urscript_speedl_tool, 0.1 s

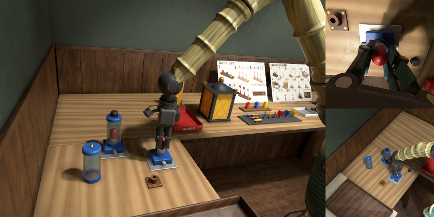R 52 459 718, 0 100 -1, -7 1 100, 29. Camera 550, 5 41 91, 99 -11 0

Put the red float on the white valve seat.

speedl(in_tool([0.001, 0.003, 0.017, 0.00, 0.00, 0.00]), a=5)
rq_move(214)
